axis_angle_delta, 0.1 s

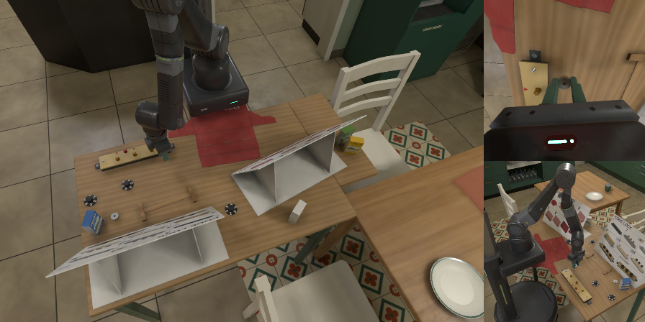R 313 -272 854, 0 0 -100, 98 18 0, 23. Base. Camera 967 -253 1770, -49 23 -84, 36 93 4

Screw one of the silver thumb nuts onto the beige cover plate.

position: -0.6 0.1 0.2; rotation: -0.11 -0.21 0.97 1.8; gripper: 0.0
